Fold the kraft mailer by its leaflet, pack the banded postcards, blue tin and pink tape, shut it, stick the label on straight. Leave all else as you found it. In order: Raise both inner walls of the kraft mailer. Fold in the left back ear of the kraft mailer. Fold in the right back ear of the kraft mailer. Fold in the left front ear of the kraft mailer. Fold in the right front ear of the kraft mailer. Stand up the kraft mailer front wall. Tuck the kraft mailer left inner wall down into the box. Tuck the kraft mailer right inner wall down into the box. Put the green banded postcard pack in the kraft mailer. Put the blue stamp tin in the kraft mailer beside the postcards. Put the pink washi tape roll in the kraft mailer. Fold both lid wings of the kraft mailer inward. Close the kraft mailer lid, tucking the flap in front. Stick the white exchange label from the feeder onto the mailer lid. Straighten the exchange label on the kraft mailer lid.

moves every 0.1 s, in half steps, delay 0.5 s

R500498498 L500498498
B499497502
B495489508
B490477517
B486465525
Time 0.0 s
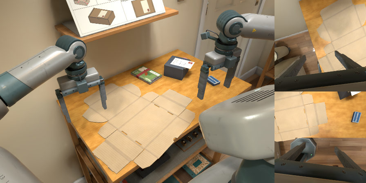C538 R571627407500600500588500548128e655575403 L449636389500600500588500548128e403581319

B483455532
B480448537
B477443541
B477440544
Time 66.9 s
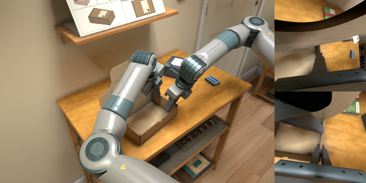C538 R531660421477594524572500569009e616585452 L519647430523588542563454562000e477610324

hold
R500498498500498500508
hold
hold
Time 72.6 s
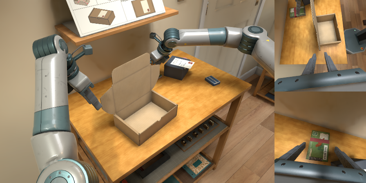C538 R512655494463585537570499571128e621596455 L459624389525594524569500427036e465598299

R473552513
R481542510502502500500
R493522505
hold
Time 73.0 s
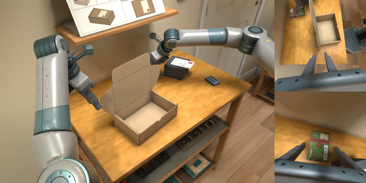C538 R512655494463585538571500570128e621596455 L459624388525594524568501427036e465598299

hold
R502502500500500500500
R502502500500500500460
R502502500500500500460
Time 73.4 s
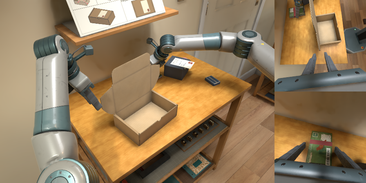C538 R507664496463585538572500570128e616601455 L459624389525594524569500427036e465598299

R500502498500500500460
R500502498500500500490
R500502498500500500490
R500502498500500500490
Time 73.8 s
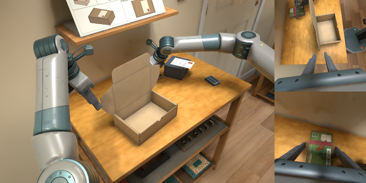C538 R507664497463585539572500569128e616601455 L459624388525594524569501427036e465598299

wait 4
R507468489500502500500
R514436478498506500500
R530404460496514502500
R546396444492520501500
R567408434490528501500e536440498
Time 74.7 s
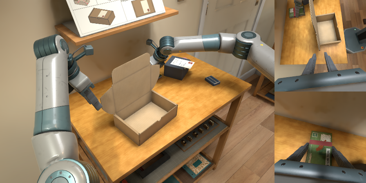C538 R507664497463585539572500569099e616601455 L459624388525594524569501427036e465598299

R580424426486532500500
R591442421484536498500
R597452416481540496500
R598464408481544496500
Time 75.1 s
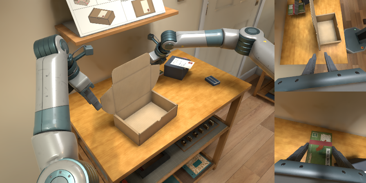C538 R510654493464585539576501565099e618597455 L459624389525594524569500427036e465598299

R593474401483548494500
R584482390485554492500
R566488379487560489500e472462485
R543494370491564489500e437458477
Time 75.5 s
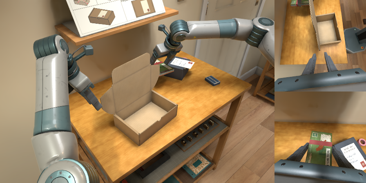C538 R524642480472588539587506549099e627587455 L459624388525594524569500427036e465598299

R517498367495566489500e406458467
R487502369501566490500e375450450
R463502373505562489500e359442432
R442504382509558491500e347436413
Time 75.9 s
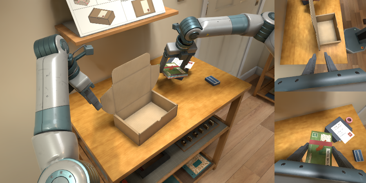C538 R539637463486592536598507521099e633582454 L459624388525594524569500427036e465598299

R427506392511552493500e345446399
R416508403513548494500e347466393
R409508412513544494500e351478382
R402512421513542494500e357498380
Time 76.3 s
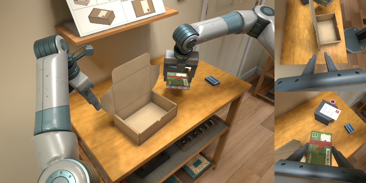C538 R542637441506593536598501481099e620574449 L459624388525594524569500427036e465598299

R401516427513538494500e363522381
R408526438511534495500e377548396
R422540451510528497500
R448560470506518499500
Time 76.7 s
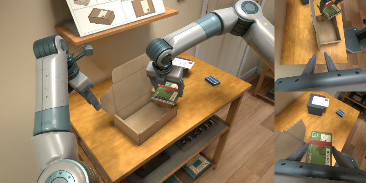C538 R528639422523590538587498451099e593564432 L459624388525594524569500427036e465598299

R474580485504508500500
R494590497
R502588500
R502566500
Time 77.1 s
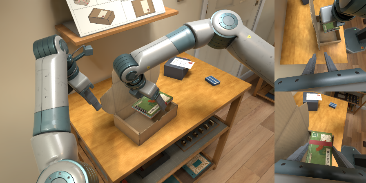C538 R511643410536586537573499432099e569566412 L459624388525594524569501427036e465598299

R504542500
hold
hold
hold
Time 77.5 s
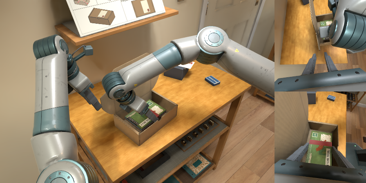C538 R506656407539585537569500427099e559576405 L459624388525594524569501427036e465598299

hold
R504502502500500502510
R504502502500500502507
hold
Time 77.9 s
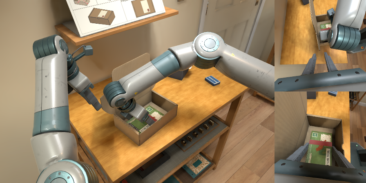C538 R506664406539585537569500427099e558582406 L459624388525594524569501427036e465598299

R502502502
R502476502500500500500
R502428502
R509388505
R519378508498496502500e530430500
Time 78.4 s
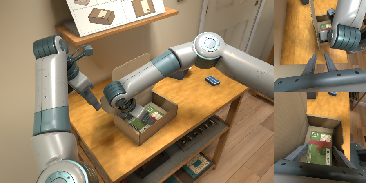C538 R506664406538585537569500427107e558582406 L459624388525594524569501427036e465598299

R539404520494490503500
R563438537488480503500
R585470553482474502500
R598488561480470502500
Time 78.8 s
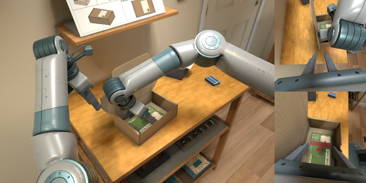C538 R506657407539585537569500427106e559580406 L459624388525594524569500427036e465598299

R602498565480468502500
R600500567480466502500e620496595
R599504569478466501468e623504588
R597506569478466501500
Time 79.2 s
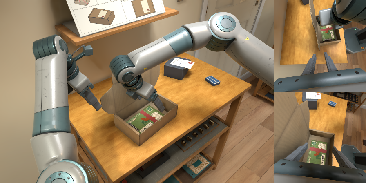C538 R513642411534587536574498433106e567567410 L459624388525594524569501427036e465598299

R597508571480466500500
R597510571480466500500
R595512571482464500500
R595514571480464502500
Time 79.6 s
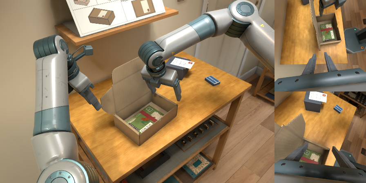C538 R530641422526591531586493450106e588563429 L459624388525594524569500427036e465598299

R593516570482464502500e626540544
R593518570482464502500e625542536
R593518570484464502500e622546528
R591518570484462504500e619552522
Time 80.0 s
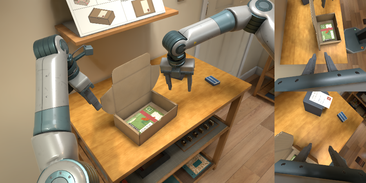C538 R547643435519595524595488471074e611566443 L459624388525594524569500427036e465598299

R593520570484462504500e616552515
R593522570484462504500e612552507
R593524570485462506500e607554502
R591522568487462506500e600552496
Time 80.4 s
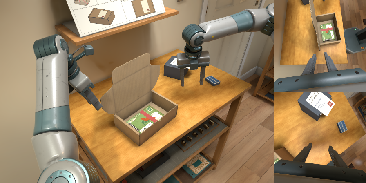C538 R563646448513598517599488494074e635573451 L459624388525594524569500427036e465598299

R591522568487462508500e594548491
R591520568489462507500
R575516556491468507500
R546508533
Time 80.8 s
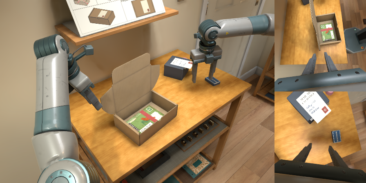C538 R579650461507599509598492518074e657582454 L459624388525594524569500427036e465598299

hold
hold
hold
hold
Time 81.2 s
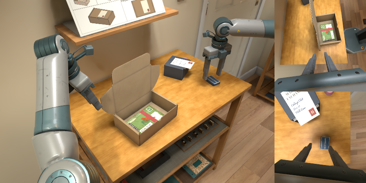C538 R595655473501600501591499541074e675591453 L459624389525594524569501427036e465598299

R498526500500498500500
R496550500
R496560500
R498546498
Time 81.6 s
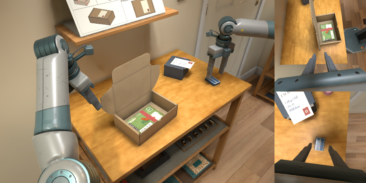C538 R598655476499600500589501546074e681594452 L459624388525594524569500427036e465598299

R498526496
hold
R500500498
hold
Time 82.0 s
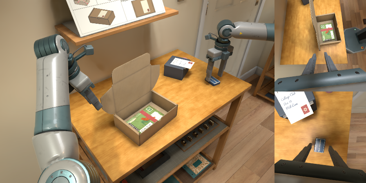C538 R598661477500600500588500547074e680595452 L459624389525594524569501427036e465598299

R500498498500500500460
R500498498500500500460
R500498498500500500460
R500496498500500500490
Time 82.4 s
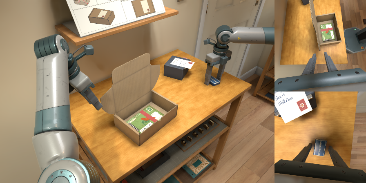C538 R598666476500600500588500547074e680598453 L459624388525594524569501427036e465598299

R500496498500500500490
R500496498502500500490
hold
hold
hold
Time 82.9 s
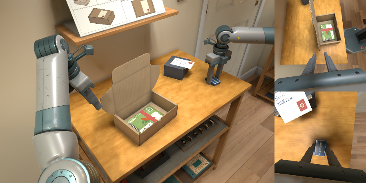C538 R598666477500600500588500547047e680598453 L459624389525594524569500427036e465598299

hold
hold
R488476487500498500500
R475454475e476472503
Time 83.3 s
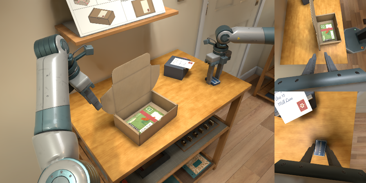C538 R598666477500600500588500547047e680597453 L459624389525594524569500427036e465598299

R449444456500496500500 Le502496500
R429452440498494500500
R413460428498492500500
R406466420498492500500
R404466419498492500500
R404466419498492500500e404460505
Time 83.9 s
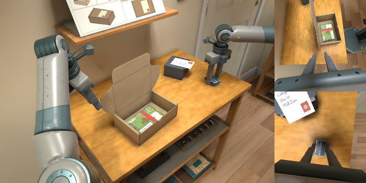C538 R596663475500600500588500547047e679596453 L459624389525594524569500427036e465598299

R404466419498492500500
R404468419500492502500
R404470419500492502500
R404470421498492502500e394468488
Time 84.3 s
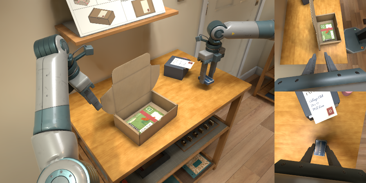C538 R582655464500600500586500551047e667589455 L459624389525594524569500427036e465597299

R404472421498492500500e391468483
R404472421500492500500e391470479
R404476419500492502500e388478475
R404478419500492502500e390478469
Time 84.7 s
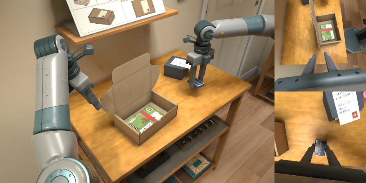C538 R565650450500600499584500555047e650582455 L459624388525594524568500427036e465597299

R404482419500492502500e389482465
R402484419500492502500e388484459
R402488419500494502500
R404492419502494502500
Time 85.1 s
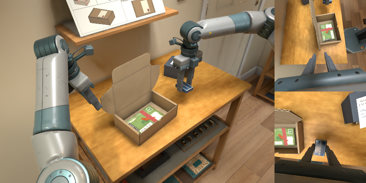C538 R548645436500600499581500559047e632577452 L459624388525594524569500427036e465597299

R404498419502494502500
R404504421502492502500e392504440
R406512422500492500500e396508438
R413520428500492500500
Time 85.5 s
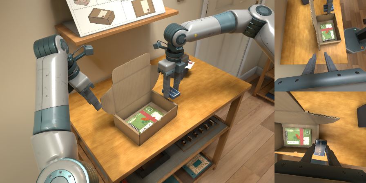C538 R531642422500600499578500563047e613572446 L459624388525594524569500427036e465597299

R435542445
R458562465
R482578484
R495582493
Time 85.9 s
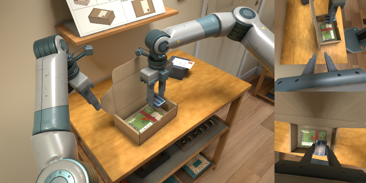C538 R513642408500600500575500566047e594572437 L459624388525594524569500427036e465597299

R502564498
R502540500
hold
R504504500
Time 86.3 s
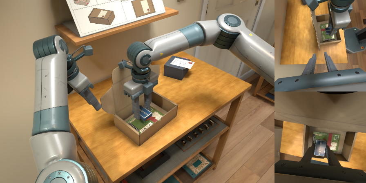C538 R500648398501600500573499568047e579575428 L459624388525594524569500427036e465597299

hold
hold
R504498500500500500517
hold
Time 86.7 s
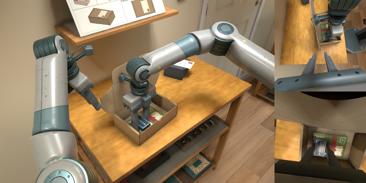C538 R499661397500600500573500568047e577582429 L459624388525594524569500427036e465597299

hold
R502500500
R502492500
R502450500
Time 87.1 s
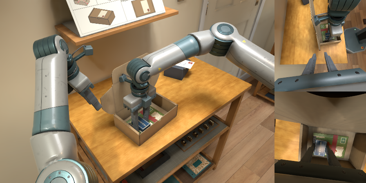C538 R499661397500600500573500568047e577582430 L459624388525594524569501427036e465597299

R504406504e511452487
R516390518502498504500
R532406536504498504500
R552442564507498505500
R567472587507500507500
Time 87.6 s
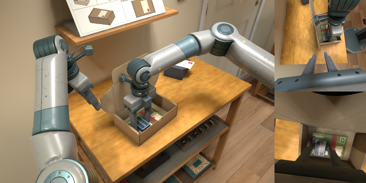C538 R500661397500600500573500568064e577582430 L459624388525594524569500427036e465597299

R574490600509500509500
R579494606509498511500e602500561
R579494604509498509500e603500554
R579494606509498509510e604504548
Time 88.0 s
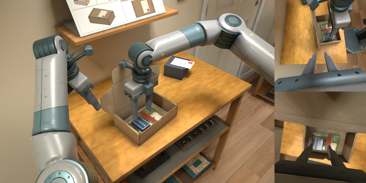C538 R502645399499600501573500569064e582573429 L459624388525594524569501427036e465597299

R577496606509500509500
R575496608511500509500
R575496608511500509500
R575496608511500509500e600520531
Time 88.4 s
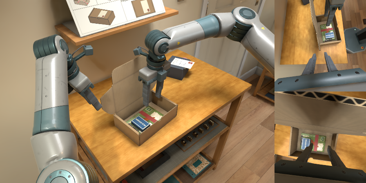C538 R513642416493600506572501569064e598572439 L459624388525594524569500427036e465597299

R573494610509500509500e600520525
R571494610509500509500
R569494611509500509500
R570496613511502509500
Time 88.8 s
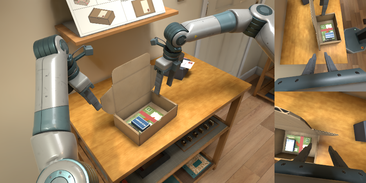C538 R526641435487598512572501570074e618573448 L459624388525594524569500427036e465597299

R568496615511502511500
R566496615511502511500e577528505
R566496615511502509500
R564496615511502509500
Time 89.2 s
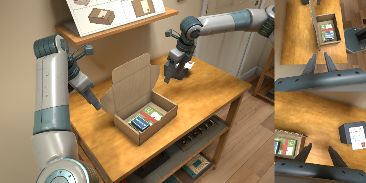C538 R539641454481597517571501570074e636576453 L459624388525594524569501427036e465597299

R564498615511502509500
R562500618511502509500
R562504618511502509500e544528499
R562506618511502509500e538524498
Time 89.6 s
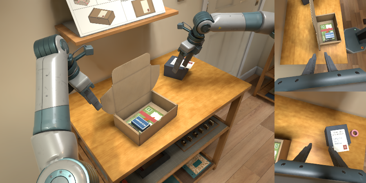C538 R551640475475594523572502570074e653582455 L459624388525594524569500427036e465597299

R562508616511502509500e532524498
R560512614513502509500e528528499
R548524603513500509500e516528502
R532538587511500507500
